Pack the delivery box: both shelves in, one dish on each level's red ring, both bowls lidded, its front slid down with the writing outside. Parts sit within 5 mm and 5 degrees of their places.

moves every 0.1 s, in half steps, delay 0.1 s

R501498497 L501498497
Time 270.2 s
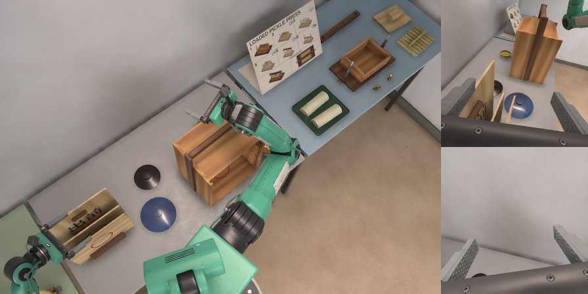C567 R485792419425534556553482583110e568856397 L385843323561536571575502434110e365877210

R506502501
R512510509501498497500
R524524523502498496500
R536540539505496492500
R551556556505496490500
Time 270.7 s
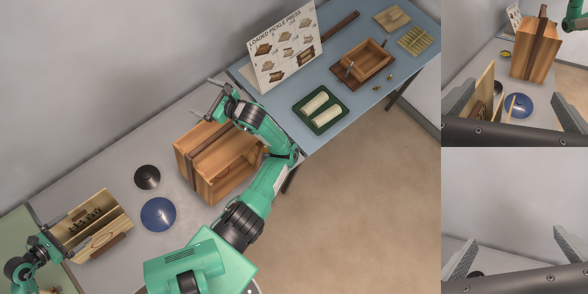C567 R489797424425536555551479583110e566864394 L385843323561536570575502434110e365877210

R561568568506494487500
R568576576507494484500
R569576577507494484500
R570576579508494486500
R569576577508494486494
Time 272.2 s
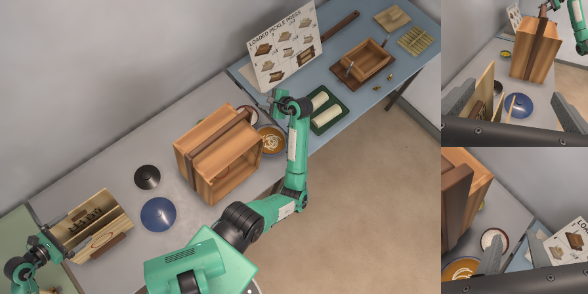C567 R550860450447567552506441581036e579888355 L385843323561536570575502434110e365877210

R561596439504492469500e511532407
R551602434501494471500e504530399
R543604429500494474500e501526394
R539604427500494474500e496524390
R539604427500494474500e491518390
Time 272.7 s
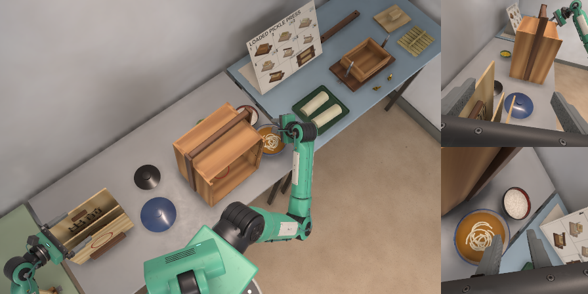C567 R563887433463577551485441579036e580896328 L385843323561536570575502434110e365877210

R539602429500494477500e489512394
R536596436499496479500e486508405
R531584443499496479500e485504418
R523560458499496484500e487500440
R515540472499498491500e491500463
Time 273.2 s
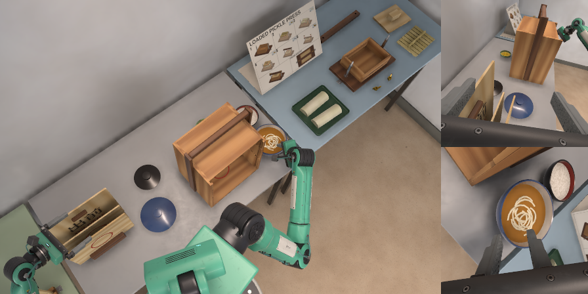C567 R572911418476583550471445578036e577898305 L385843323561536570575502434110e365877210

R511520484500500496500
hold
hold
R499498498
hold
hold
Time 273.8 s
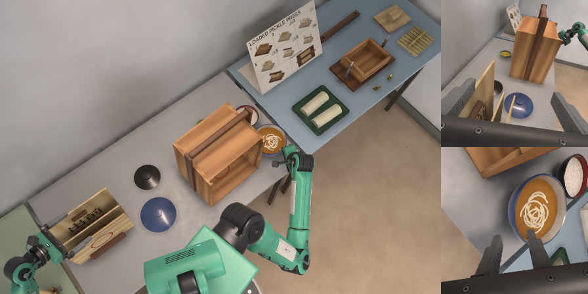C567 R573913416478584550470445578036e576898302 L385843323561536570575502434110e365877210

R501498497
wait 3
R500502500
R498508504
R496518509
R496528517
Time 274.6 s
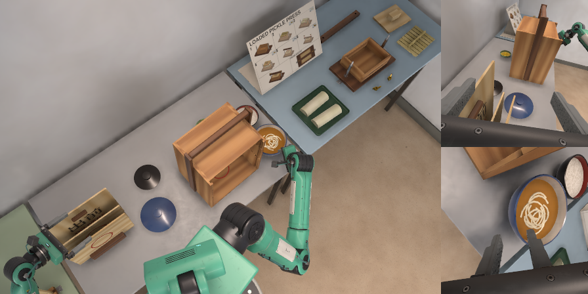C567 R572914417478584550470445578036e576898302 L385843323561536570575502434110e365877210

R494538520
R493544523e482514516
R493544523502498499500e480514517
R492538521
R493530516
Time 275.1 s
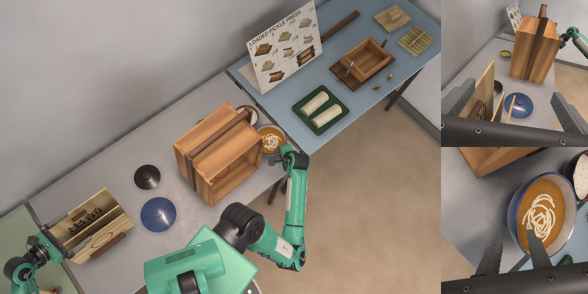C567 R570926423477584550469445578036e572901306 L385843323561536570575502434110e365877210

R495522510
R499514506
R501506502
hold
hold
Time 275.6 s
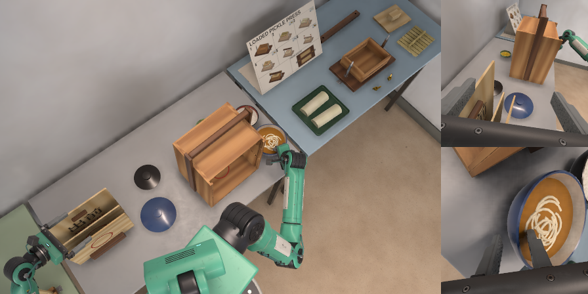C567 R569929425477584550469445578036e571901307 L385843323561536570575502434110e365877210

R499498498500500500493
hold
R501500497500500500493
hold
R502498499500500500493
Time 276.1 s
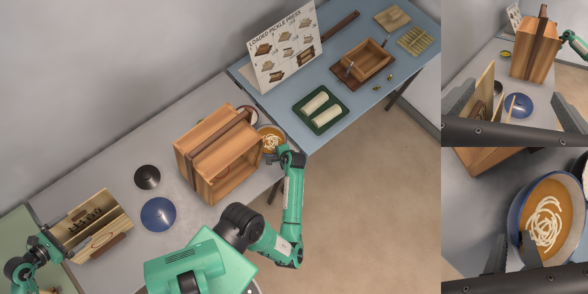C567 R569929425478584550469445578022e571901307 L385843323561536570575502434110e365877210

hold
R501500497500500500494
hold
R502498499501500502495
hold
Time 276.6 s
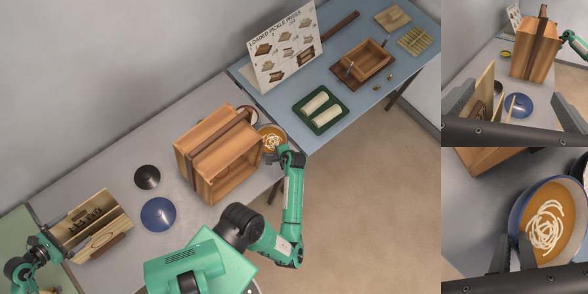C567 R569929425478584550469446578012e571901307 L385843323561536570575502434110e365877210

hold
hold
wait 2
R503498501
hold
hold
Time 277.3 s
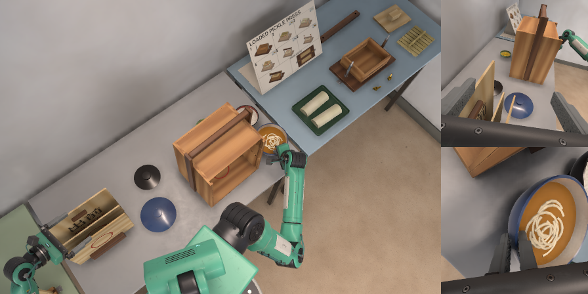C567 R569929425477584549469446578012e572901308 L385843323561536570575502434110e365877210

hold
R502494499
R502488499
R503476498
R506464494e503498498
R515462482506498501500e506496487
R524462466506494501500e511490472
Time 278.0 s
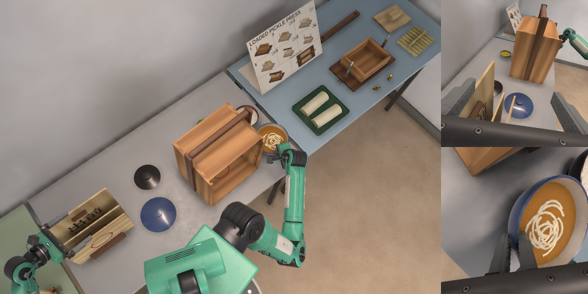C567 R570926425478585548469447579012e574900307 L385843323561536570575502434110e365877210

R538470451506492501500
R547482438506490501500
R550492429503490501500e512478436
R548492426503488501500e509478438
R539490422504484502500
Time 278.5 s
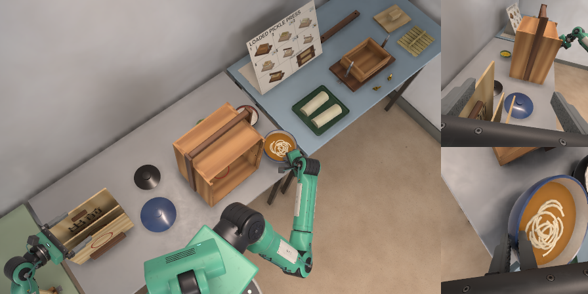C567 R582922408473585546460447575012e579894294 L385843323561536570575502434110e365877210

R529486421504482502500
R518482423504480500500
R510480421503476501500
R499480426504476502500e494476445
R488480430504476502500e487482449
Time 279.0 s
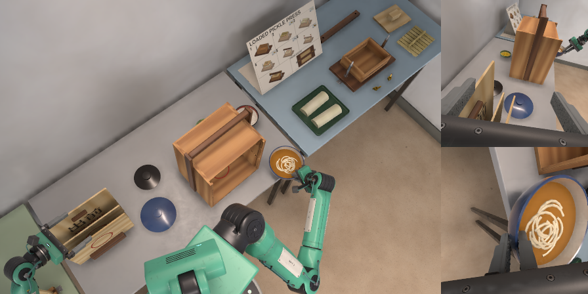C567 R587919390465585540447447567012e581886278 L385843323561536570575502434110e365877210

R471484441504476502500
R457486449502476503500
R443488457502478503500
R433490464502478503500
R431490467502478503500e477502479
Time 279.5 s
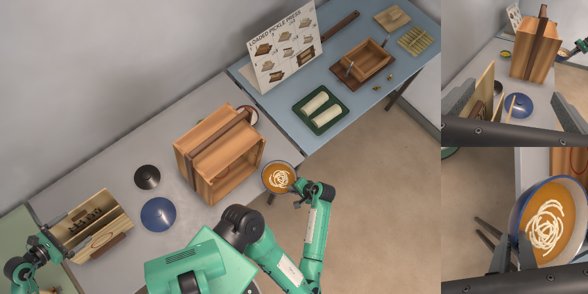C567 R574917376457585530433448553012e579882269 L385843323561536570575502434110e365877210

R430490470503478505500
R428492478503480505500
R426492487503484505500
R426492501503490505500
R426492510e477526512
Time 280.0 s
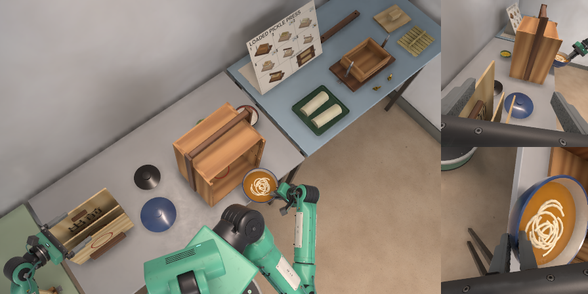C567 R557916371453585523426447542012e575883267 L385843323561536570575502434110e365877210

R432494516502498503500
R443494514
R460492511
R475494506
R492494502
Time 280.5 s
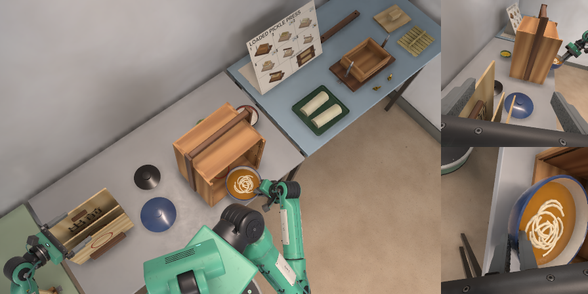C567 R542916375453585522425448541012e572889272 L385843323561536570575502434110e365877210

R498494501503500505500
R502494499504500507500
R501494497
R501494497
hold
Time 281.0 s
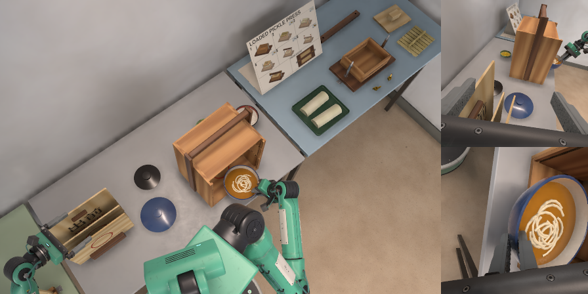C567 R542916375452584523426446540012e571889271 L385843323561536570575502434110e365877210

R502494499503500505500
R498494501
R494496506
R484500517e492516521
R476504526e491524531
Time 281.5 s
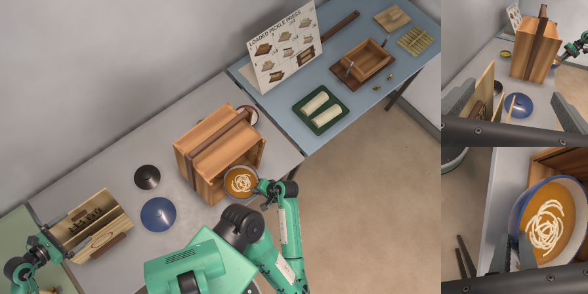C567 R540917377451584523426446540012e571890273 L385843323561536570575502434110e365877210

R466508537503500505500e488528542
R461512543e486528551
R454512547e484532554
R452512548e483530557
R454510547e481528554
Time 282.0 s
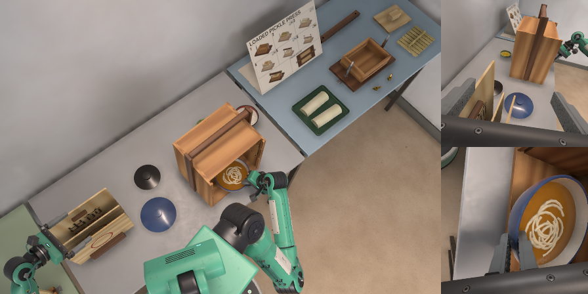C567 R528922390451584523426446541012e568898287 L385843323561536570575502434110e365877210

R459510544e479524550
R463508539e481522545
R470508532e483516537
R478504525e485512528
R484502517e486508520
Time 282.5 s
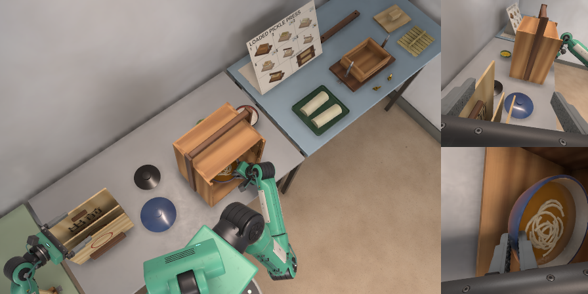C567 R520925399451584523426446541012e564904298 L385843323561536570575502434110e365877210

R488502512e490506513
R493502507e495504510
R497500502e493502504
R500502500
R500504500
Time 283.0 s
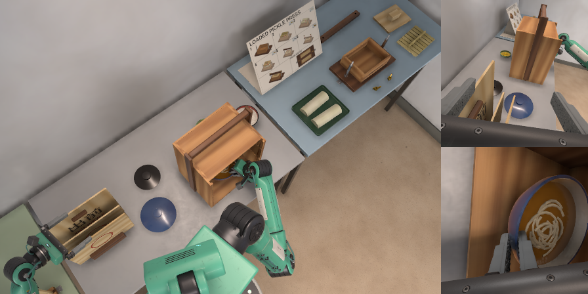C567 R519926401450583524427445540012e563905299 L385843323561536570575502434110e365877210

hold
R498508501499500498522
hold
hold
hold
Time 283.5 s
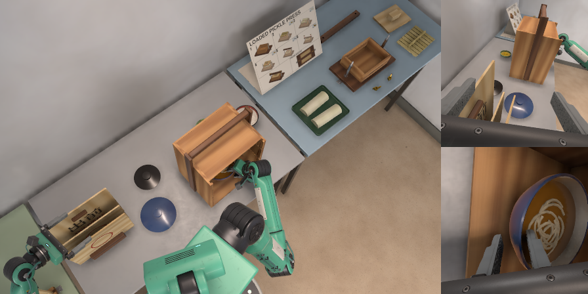C567 R518927401451584524426446540034e563905300 L385843323561536570575501434110e365877210

hold
hold
hold
hold
R503494498 L502494492500504496500
R505488497 L501488483498508489500
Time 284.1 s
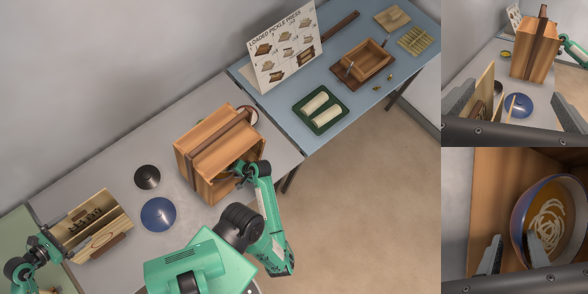C567 R518927401451584524426445540034e563905300 L385843323561536570575501434110e365877210

R509476495 L501480471496516482500
R514466492 L500472458492524475500
R523462484e515492493 L500462443491532466500
R530464472e515488482 L500456434488538458500
R542470458e518482461 L499452430488540453500
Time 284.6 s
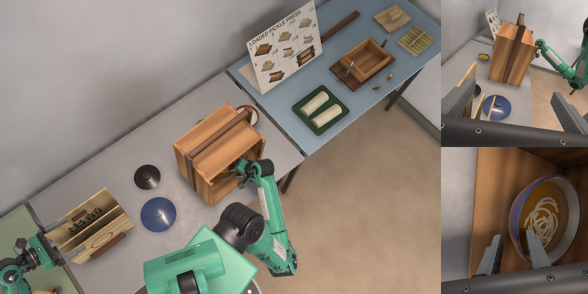C567 R522920398451584524426446540034e566903298 L385836313581523554558481421110e364876211

R549480449e519474446 L495450428488542453500
R551490445e513472438 L494450429488542453500
R544496449e508474441 L492448430486542455500
R533500461e506480456 L490448431486542455500
R522500475e503486475 L486448431487542452500
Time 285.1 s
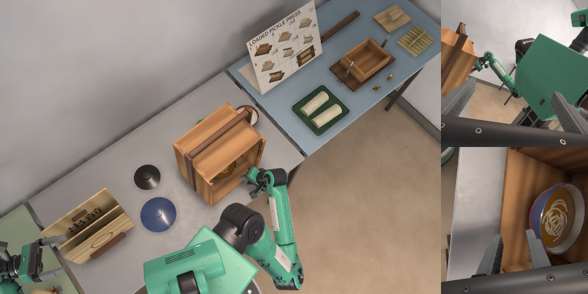C567 R534917385451584524426446540034e570896283 L382822293598486517508455411110e365877213

L485450434487542452500
R505498497 L483452438486542455500
L485456446489536460500
L488462453492530467500
L492474467494520478500
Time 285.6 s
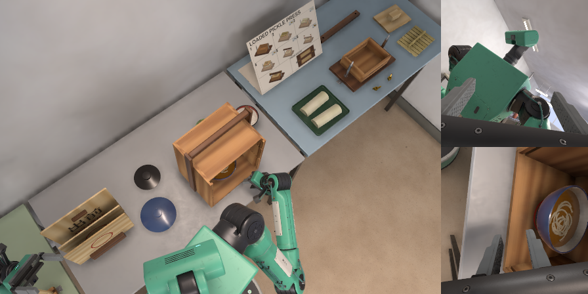C567 R535917384451584524426446540034e570895282 L378811278586450489462452421110e368881211

L495484480496514486500
L499492491
hold
hold
L502498499500500500500
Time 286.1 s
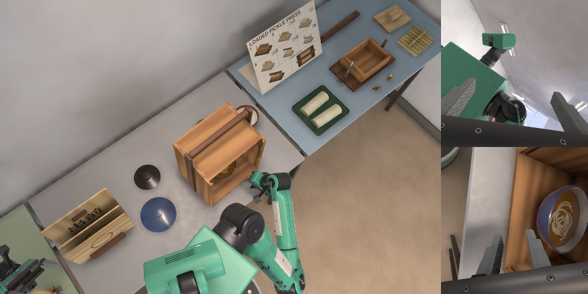C567 R535917384451584524426446540034e570895282 L377808276582444485454453425110e369882210

R502500499
hold
R502502499
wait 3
R502494499 L503494498
R502482499e501484502 L503482498e502484499
R503464501e499466503 L503464498e502468499
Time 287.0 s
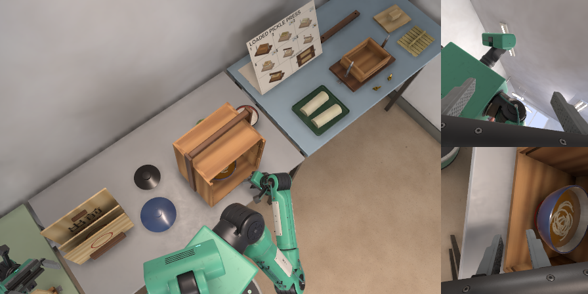C567 R535916384451584524426446540034e570894282 L377807276582444485454453425110e369881211

R503452501e502454503 L503450498e501454502
R502448499e505454504 L502448499e499454503
R502448499e504456502 L502448499e497454502
R502456499e498458501 L502456499e500458500
R502472499e493462497 L502472499e505464497
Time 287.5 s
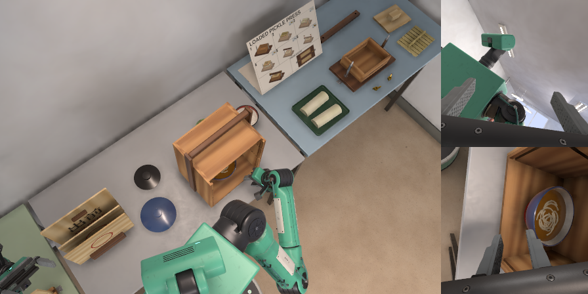C567 R535903384451584524426446540034e570883282 L377794276582444485454453425110e369869211

hold
hold
hold
hold
hold
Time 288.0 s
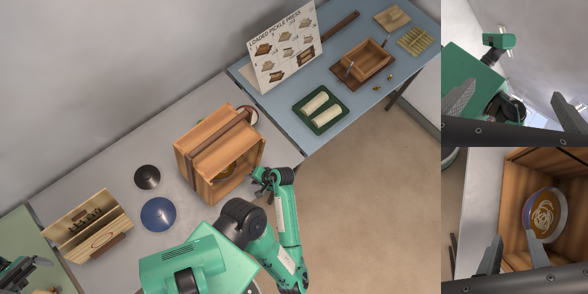C567 R535902384451584524426446540034e570880282 L377793276582444485454453425110e369866211

B499499500
B497495501
B493488502
L507496500 B488481503
B483473504
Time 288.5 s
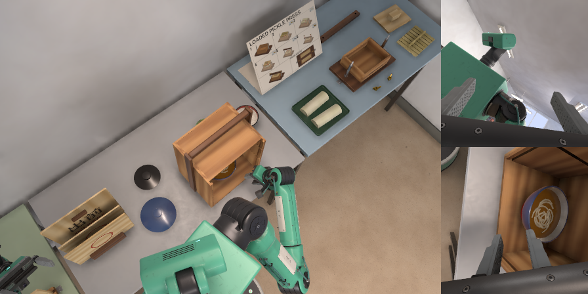C567 R537901385451584524426446540034e574880284 L379794276582444485454453425110e374866211

B479466505
B475460506
B472455507
B469450508
B467446508
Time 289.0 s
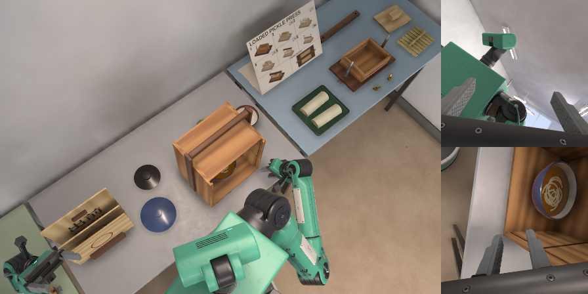C567 R560901395450584522425446538034e598880294 L405793282582444487456453423110e399866217

B465443509
B463440509
B462438510
B462437509
B461437510
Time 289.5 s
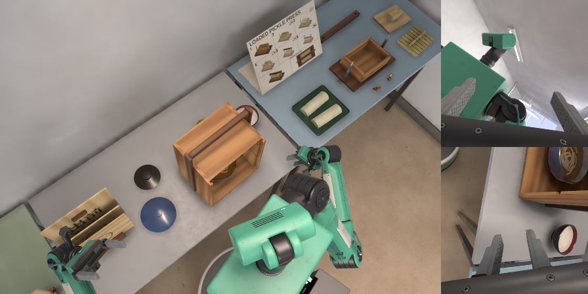C567 R590902409450584521424446535034e631880310 L439793291582444490459453422110e435866226

B462438509
B463440509
B465443509
B467447509
B470451508
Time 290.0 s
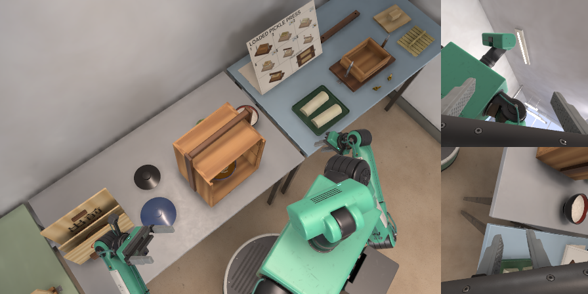C567 R617902424449584519423446533034e663880326 L469793301583444492461453421110e470866236

B473456506
B476461506
B480467505
B484474504
B488482503
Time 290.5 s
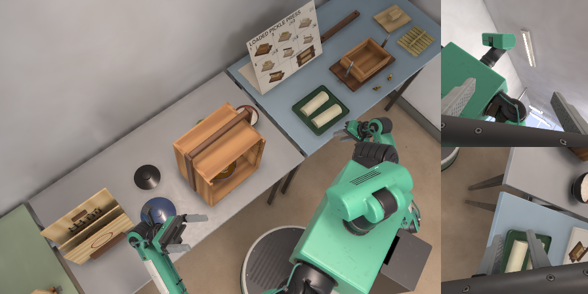C567 R636902434448584518422445532034e683880337 L492793309583444494463453420110e492866243

B493488502
hold
hold
hold
hold
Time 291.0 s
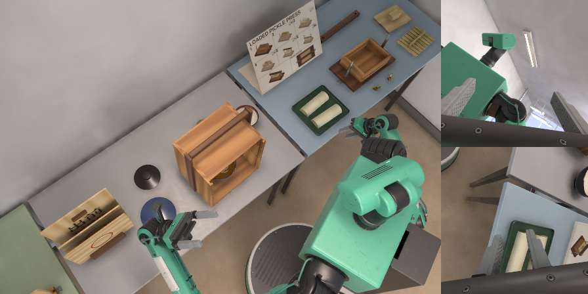C567 R639902436449584518422446531034e686880339 L495793310583444495463453420110e495866245

hold
hold
hold
hold
hold
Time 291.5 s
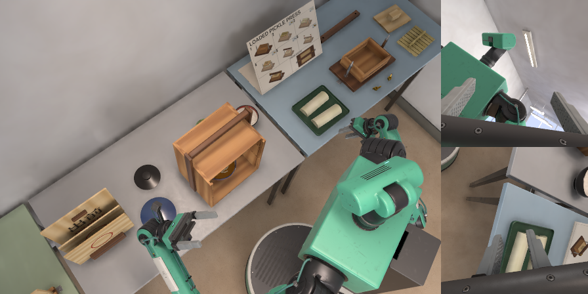C567 R640902436449584518422446531034e686880339 L495793310583444495463453420110e495866244

hold
hold
L502504499500504496500
L498512501498510489500
L493524504496518482500
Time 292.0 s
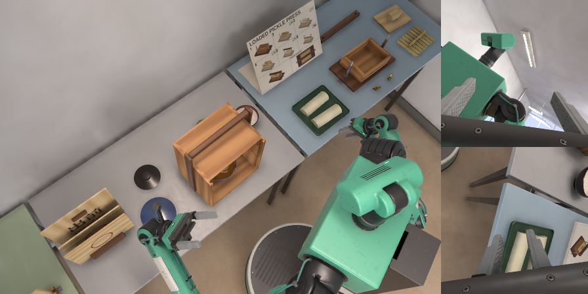C567 R640902436449584518422446531034e686880339 L495794310581441492459454421110e496868245

L490534506493526474500
L486546508492534465500
L483552510491540459500
L478558514488544453500
L475558513488546453500
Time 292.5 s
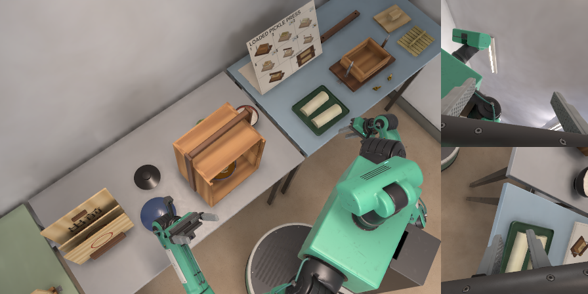C567 R640902436449584518422446531034e686880339 L490808313547415476420471447110e506877248

L476560515490546452500
L476560515490546452500
L475564517490546452500
L474566518491544454495
L472570519494544456500
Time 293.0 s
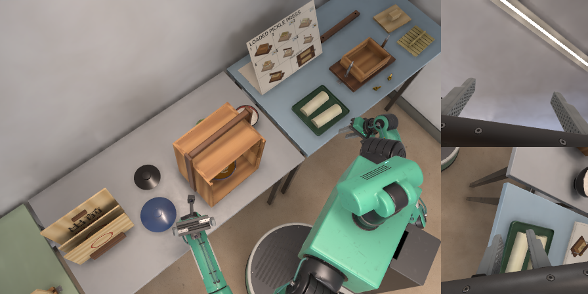C567 R640902436449584518422446531034e686880339 L483826318496403475401507486105e520886247

L470574521497544457488e535518492
L469578522504542457500e532516499
L465584524510542459488
L464588525513544459500
L464588525514544458489
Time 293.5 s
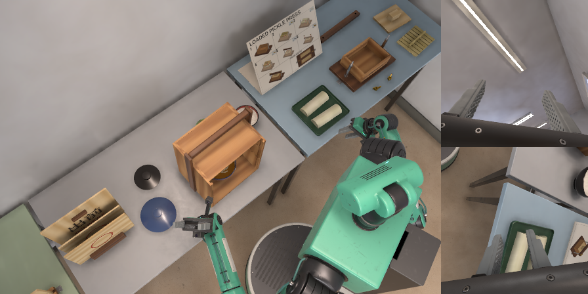C567 R640902437449584518422446531034e686880339 L474845324456413479411540522083e529890248

L464590525516542457500
L465590526516542457493
L467590527519540458500e520506497
L468588529522538459500
L470586528525532457500
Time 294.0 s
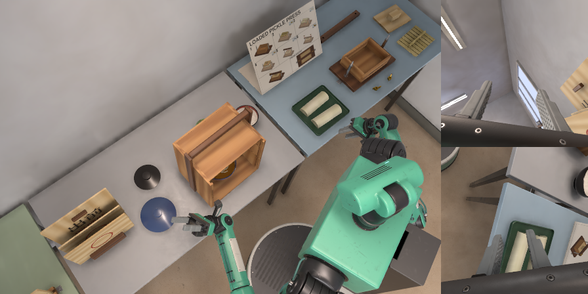C567 R640902436449584518422446531034e686880339 L464872332418443491450562560065e535893248

L475588527530528453500
L477584528535524453500
L478584530536524452497e518508515
L477584528538524451500e514506508
L480584529537524449500e514504503
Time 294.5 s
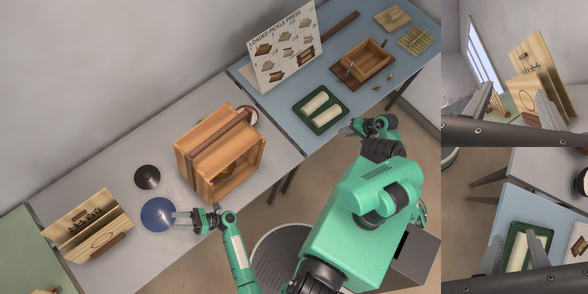C567 R640902437448584518422446531034e686880339 L458895340401485500492550586062e541895252

L481584530537524449500e513504502
L482582532538524451500e506500499
L485582533538522451500e500500496
L487578532535522453500e493498493
L487570529530520458500e489496493
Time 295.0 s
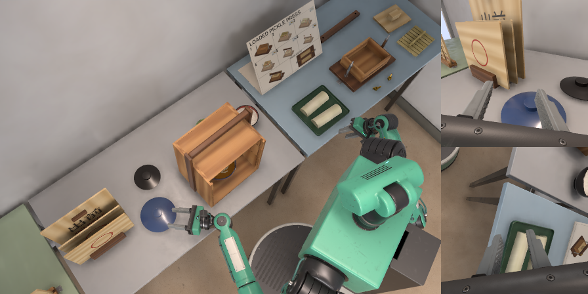C567 R640902437448584518422446531034e686880339 L454917348405525521526516595062e542896252

L490556522526516465500e486494492
L495540515519512477500
L496524509510508487500
L500510504505504492500
hold
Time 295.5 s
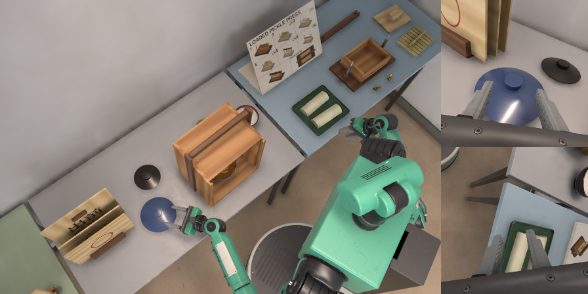C567 R640902436449584518422446531034e686880339 L452925352412536532534499594062e539895251

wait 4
L501498497
hold
hold
hold
L499500498
L494504501
L484510505
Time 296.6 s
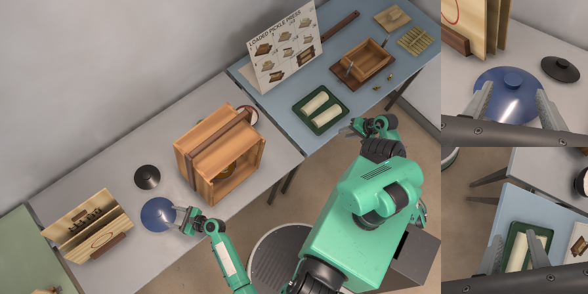C567 R640902436449584518422446531034e686880339 L451925352412536532534500594062e539895251

L475514508
L465520512498500501500
L461522512
L462524511
L467520511
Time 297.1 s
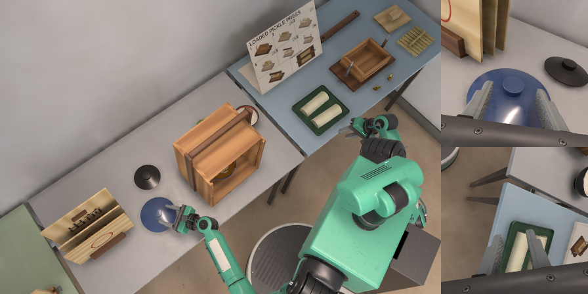C567 R640902437449584518422446531034e686880339 L442931355412536531534501594062e535894258

L475516508
L481510507
L488506503
L493502500
L497500499
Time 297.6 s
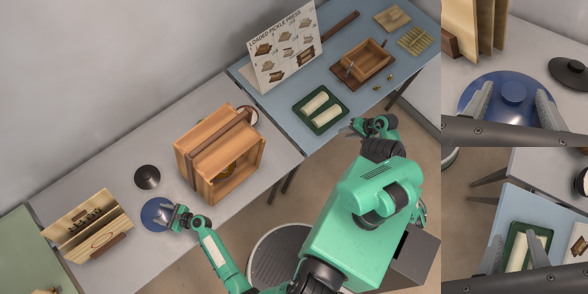C567 R640902437449584518422446531034e686880339 L438934356412536531534501594062e533893262

hold
hold
L502498499501500502460
L501498497501500502460e493498497
L501498497500500500460
